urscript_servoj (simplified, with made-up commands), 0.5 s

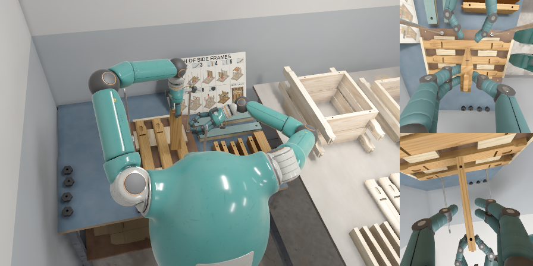R joints 46 55 -45 98 124 -51 -152, 443 -66 218, -1 91 -41, -99 4 11, 30, tips 0 -24 145, 12 23 147, -12 23 147. L joints 122 38 -102 90 120 -72 66, 449 11 317, 0 0 -100, -100 2 0, 13, tips 0 15 145, 12 -15 147, -12 -15 146. Torso joints 484. Base. Camera -523 226 1360, 62 -21 -76, -25 -97 7
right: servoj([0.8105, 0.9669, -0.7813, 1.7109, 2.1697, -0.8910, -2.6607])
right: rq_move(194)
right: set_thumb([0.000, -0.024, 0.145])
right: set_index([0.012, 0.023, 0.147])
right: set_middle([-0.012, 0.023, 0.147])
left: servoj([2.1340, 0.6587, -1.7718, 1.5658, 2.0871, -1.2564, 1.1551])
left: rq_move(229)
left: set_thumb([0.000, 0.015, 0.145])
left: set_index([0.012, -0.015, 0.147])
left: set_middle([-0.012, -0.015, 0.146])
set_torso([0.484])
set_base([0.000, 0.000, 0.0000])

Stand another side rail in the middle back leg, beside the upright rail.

right: servoj([1.1057, 1.2259, -1.1043, 1.9826, 1.8282, -0.9262, -1.5502])
right: rq_move(200)
right: set_thumb([0.000, -0.023, 0.145])
right: set_index([0.012, 0.022, 0.147])
right: set_middle([-0.012, 0.022, 0.147])
left: servoj([2.1078, 0.7154, -1.7679, 1.5032, 2.0756, -1.3005, 1.0509])
left: rq_move(255)
left: set_thumb([0.000, -0.006, 0.134])
left: set_index([0.012, 0.004, 0.139])
left: set_middle([-0.012, 0.002, 0.140])
